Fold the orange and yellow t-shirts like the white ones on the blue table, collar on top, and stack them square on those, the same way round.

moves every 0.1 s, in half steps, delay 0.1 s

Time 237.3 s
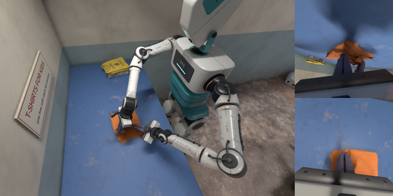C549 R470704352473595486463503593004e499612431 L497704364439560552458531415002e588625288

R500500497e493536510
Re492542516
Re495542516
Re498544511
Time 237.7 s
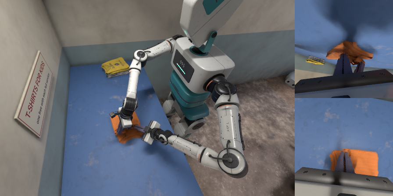C549 R471705352473595486463503593004e498618433 L497704363439560552458531415002e588624288

Re501544509
R498500501500502500512e503538508 L502500499501500502514
R500500497e505524504
R501500494e505508496 L502500496
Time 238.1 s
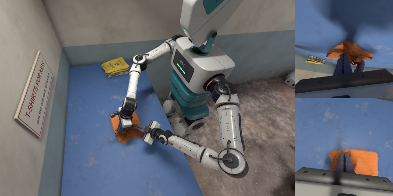C549 R470705352473595486464503593004e499628435 L498704363439560552458531415012e589624288

hold
L500500497
R502500499
hold
R504502492498498501500 L504500492
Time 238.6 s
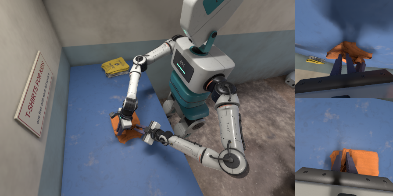C549 R471705351473595486464503593016e499628434 L498704362439560552458531415016e589623288

R505502484495498504500 L505502484
R507502482495500504500 L506502481
R507502482495500504500 L507502482
R506502481494500505500 L508500484
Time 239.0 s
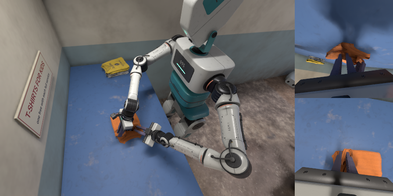C549 R472705348471594483463505593016e500629433 L499704359439560552458531415016e589620287

R507502480494500505500 L509502481
R507502482495500504500 L509502481
R507502482494500502500 L507502482
R507502482494500502500 L508502484
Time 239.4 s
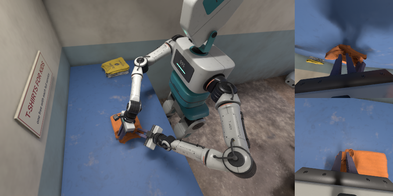C549 R474705344468592479463508592016e501630432 L501704355439560552458531415016e590616287

R507502482495498504500 L508502484
R507502482495498504500 L507502482
R507502482495500504500 L507502482
R507502482495500504500 L507502482
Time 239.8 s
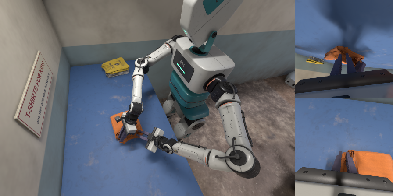C549 R475706340466591475462511592016e503630430 L503705351439560552458531415016e590613286

R507500482495500504500 L509500481
R504488492497500502500 L515490484e514484499
R503476500 L521482485e538488494
R501472504 L523478488e546496496
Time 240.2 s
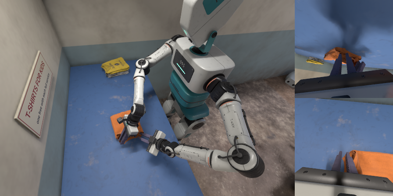C549 R476704337465589473462513591016e503629430 L506703348439560552458531415016e594610286

R501474504 L522476486e552500497
R501472504 L524476485e560504498
R504470505 L527476483502502499500e564508500
R503468508 L529474482e568510505
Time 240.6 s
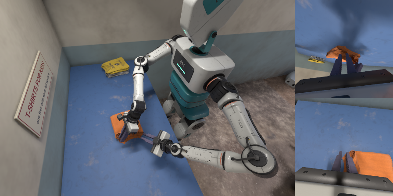C549 R477699338464589472461513591016e501627431 L510699345439560552458531415016e603610286

R502466506 L530474480
R502470506 L527476483499500498500
R502484503 L515488489
R500496500 L505498496
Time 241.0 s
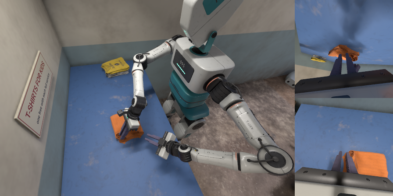C549 R477691340464589472461513591016e499623433 L517693340439560552457531415016e620613288

R499502498500500500500
R500500500 L500500500
hold
hold
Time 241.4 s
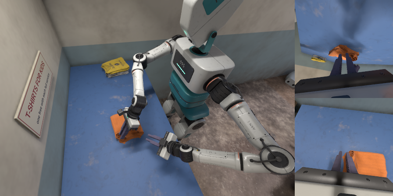C549 R477691340464589472461513591016e499623433 L517693340440560553457531415016e620613288

R498500514500500497500
R497500527502498493508
R496500535503498490500
R497500540503498490513
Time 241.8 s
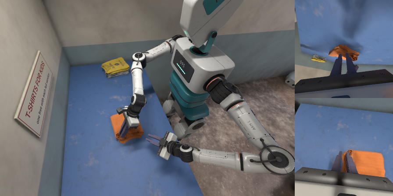C549 R477691343467590473461513591016e497623436 L517693340440560553457531415016e620613288

R497502544503498488500
R497502547503498488520
R498500551504498485500
R497500554505496484507
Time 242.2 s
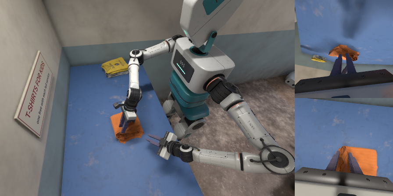C549 R476691352475593474461514591036e492624444 L517693340440560553457531415016e620613288

R495502558505496484500
R495502558504498485504
R495502558505498486500
R497504557508496487500
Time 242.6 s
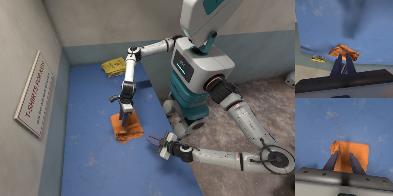C549 R475692366488597477461516591047e487624458 L517693340440560553457531415016e620613288

R497510554508498487500
R496516552506498488509
R497520550506498491500
R497522547506498491500
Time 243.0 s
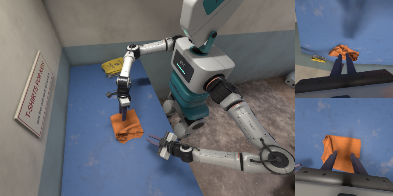C549 R474694378497598482460515590056e486626466 L517693340440560553457531415016e620613288

R496522542506498491500
R497520537506498491500
R496518532505500494500
R497516527504500495500
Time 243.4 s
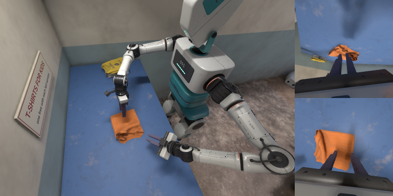C549 R473699387504599486460514590056e486628471 L517693340440560553457531415016e620613288

R499508516
hold
hold
hold
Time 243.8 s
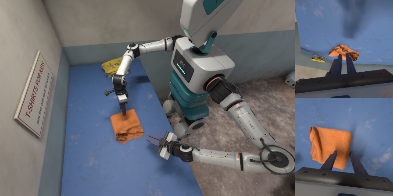C549 R473700390505599487460514591056e486628472 L517693340440560553457531415016e620613288

hold
R500508500
R500514500
R500518500
R500520500
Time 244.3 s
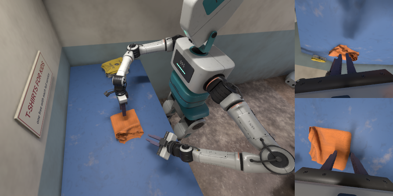C549 R473703390505599487460514591056e486629472 L517693340440560553457531415016e620613288

R502524499502500499500
R502526499
R500524500
R500522500
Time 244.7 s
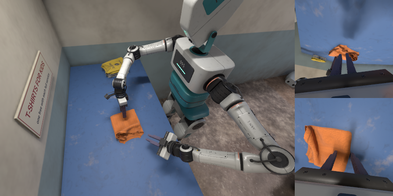C549 R473708390506599488460513591056e487632471 L517693340440560553457531415016e620613288

R500520500
R500516500
hold
R500502500
